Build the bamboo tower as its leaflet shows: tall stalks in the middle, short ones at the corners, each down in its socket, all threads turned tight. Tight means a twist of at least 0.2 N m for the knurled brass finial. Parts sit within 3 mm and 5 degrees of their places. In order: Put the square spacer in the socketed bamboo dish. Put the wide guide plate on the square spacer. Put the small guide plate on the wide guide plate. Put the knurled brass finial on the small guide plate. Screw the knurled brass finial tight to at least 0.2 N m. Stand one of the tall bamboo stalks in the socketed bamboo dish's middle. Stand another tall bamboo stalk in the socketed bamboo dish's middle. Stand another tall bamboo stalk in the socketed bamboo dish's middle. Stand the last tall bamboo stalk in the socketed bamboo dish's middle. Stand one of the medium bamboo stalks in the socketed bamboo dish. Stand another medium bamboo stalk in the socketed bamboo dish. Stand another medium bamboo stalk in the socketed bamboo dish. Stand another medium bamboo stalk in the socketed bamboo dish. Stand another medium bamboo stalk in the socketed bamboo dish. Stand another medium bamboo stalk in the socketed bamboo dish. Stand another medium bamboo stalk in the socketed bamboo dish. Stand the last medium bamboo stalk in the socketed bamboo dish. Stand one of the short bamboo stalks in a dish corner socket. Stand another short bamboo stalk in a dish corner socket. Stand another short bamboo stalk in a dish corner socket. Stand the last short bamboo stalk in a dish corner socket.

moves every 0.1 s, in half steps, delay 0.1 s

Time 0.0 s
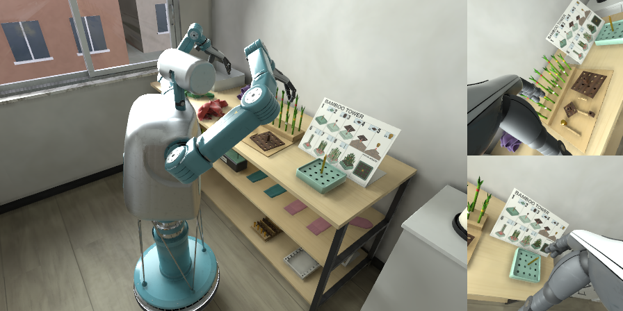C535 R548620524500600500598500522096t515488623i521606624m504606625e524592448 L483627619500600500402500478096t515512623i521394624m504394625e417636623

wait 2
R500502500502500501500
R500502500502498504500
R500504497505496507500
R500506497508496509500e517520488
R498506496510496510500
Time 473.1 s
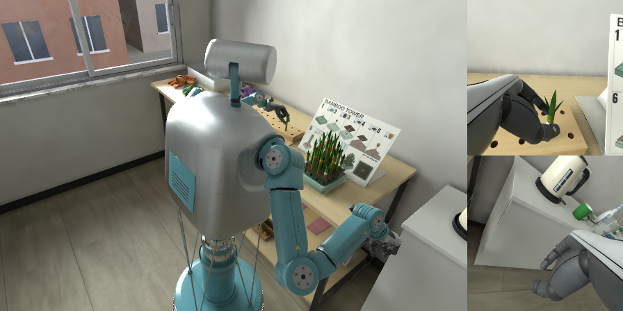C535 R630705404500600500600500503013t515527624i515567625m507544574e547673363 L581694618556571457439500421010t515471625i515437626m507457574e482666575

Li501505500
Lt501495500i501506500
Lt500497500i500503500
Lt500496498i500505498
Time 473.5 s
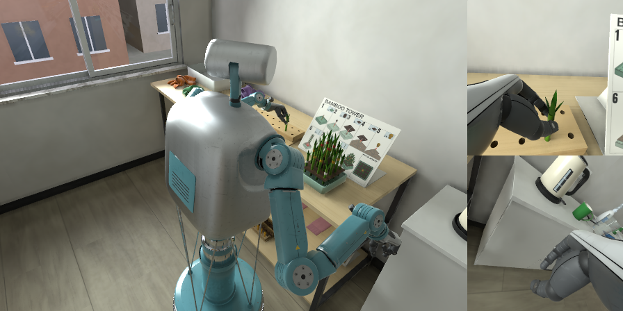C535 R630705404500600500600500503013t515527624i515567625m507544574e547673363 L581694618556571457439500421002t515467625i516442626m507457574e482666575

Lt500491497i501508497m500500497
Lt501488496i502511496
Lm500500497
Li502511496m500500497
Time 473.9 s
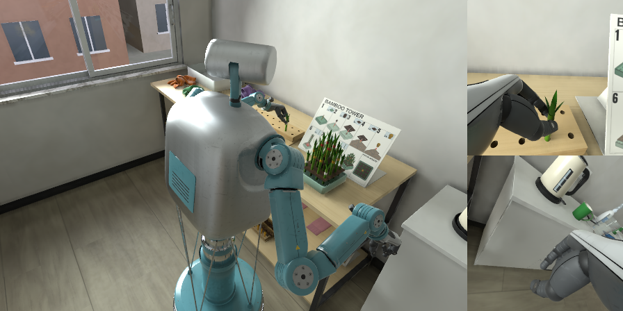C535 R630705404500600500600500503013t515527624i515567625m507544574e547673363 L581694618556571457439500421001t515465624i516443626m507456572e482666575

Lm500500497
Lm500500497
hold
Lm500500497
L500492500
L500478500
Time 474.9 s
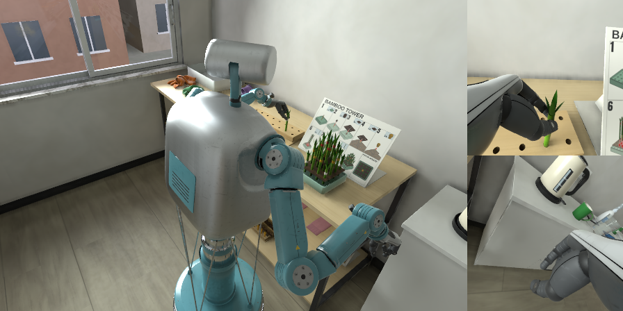C535 R630705404500600500600500503013t515527624i515567625m507544574e547673363 L581686618556571457439500421001t515465624i516444625m507456564e482664576

L532440430500520500500
L540456414500524500500
L543472404498526499500
L545478402498528499500
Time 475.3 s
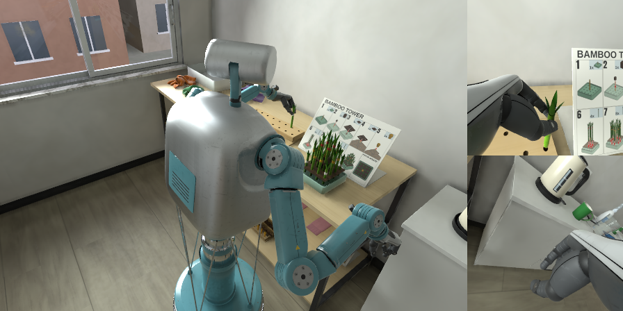C535 R630705404500600500600500503013t515527624i515567625m507544574e547673363 L585674607551571451431500428001t515465624i516444625m507455563e485661577

L545482402500530500500
L546484400500530500500
L547484399500530500500
L544484399500530500500
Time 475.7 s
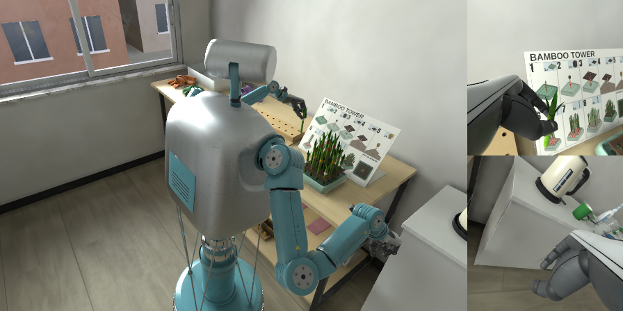C535 R630705404500600500600500503013t515527624i515567625m507544574e547673363 L595670586540571442417500444001t515465624i516444625m507455563e493661574

L544486399500528500500
L546488400498526499500e553486477
L543496401498526499500
L541504404500524500500
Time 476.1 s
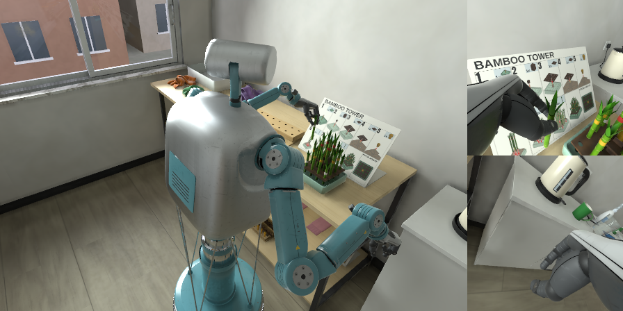C535 R630705404500600500600500503013t515527624i515567625m507544574e547673363 L605667562525571434407500464001t515465624i516444625m507455563e505660569

L533518416500518500500
L524532437500512500500
L513538459500506500500t503488496
L508530475
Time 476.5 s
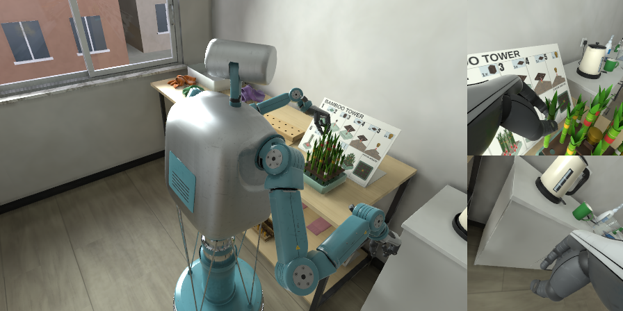C535 R630705404500600500600500503013t515527624i515567625m507544574e547673363 L612670544516571431402500478001t515465624i516444625m507455563e513660563

L503522487
L501514496
L500506500
Lt501489497
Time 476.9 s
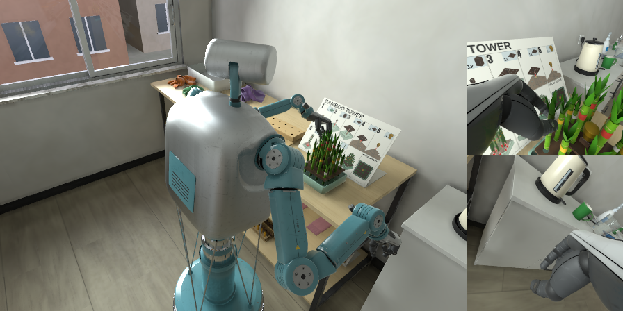C535 R630705404500600500600500503013t515527624i515567625m507544574e547673363 L613675540515571431402500479001t516465624i516443625m507455563e513662560

L500500500
hold
hold
L500502500
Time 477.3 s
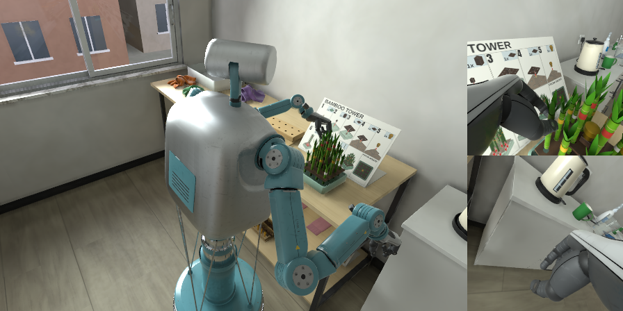C535 R630705404500600500600500503013t515527624i515567625m507544574e547673363 L613676541515571431402500479001t516465624i516443625m507455563e513662560

L499508502
L499512502
L500510500
L500508500
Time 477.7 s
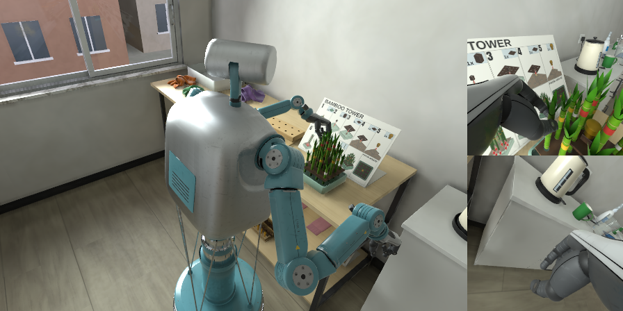C535 R630705404500600500600500503013t515527624i515567625m507544574e547673363 L613677541515571431402500479001t516465624i516443625m507455563e513663560

L500508500
L500508500
L500506500
L500506500
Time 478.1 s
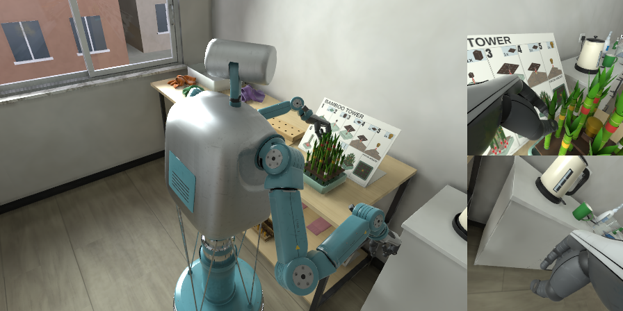C535 R630705404500600500600500503013t515527624i515567625m507544574e547673363 L613679541515571431402500479001t516465624i516443625m507455563e513663560

L500506500
L500508500
L500508500
L500510500
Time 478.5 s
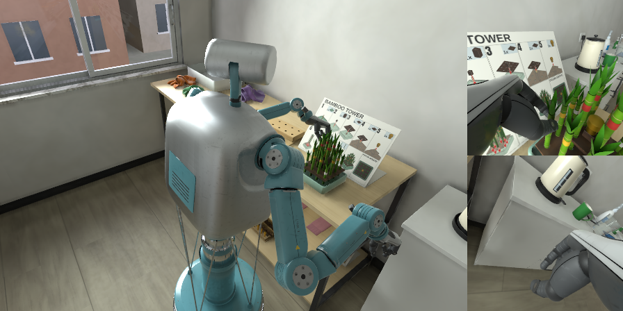C535 R630705404500600500600500503013t515527624i515567625m507544574e547673363 L613680541515571431402500479001t516465624i516443625m507455563e513664559

L500512500
L500512500
L500512500
L500512500
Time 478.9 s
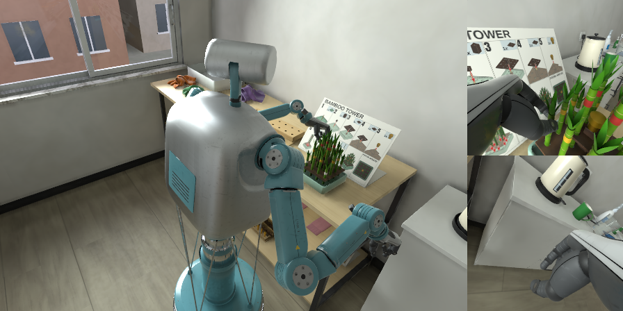C535 R630705404500600500600500503013t515527624i515567625m507544574e547673363 L613683541515571431402500479001t516465624i516443625m507455563e512665559

L500512500
L500512500
L500512500
L500512500
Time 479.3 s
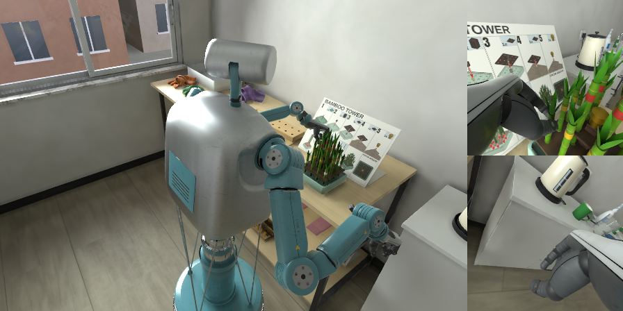C535 R630705404500600500600500503013t515527624i515567625m507544574e547673363 L613685541515571431402500479001t516465624i516443625m507455563e512665558

L500512500
L500512500
L500510500
L500510500
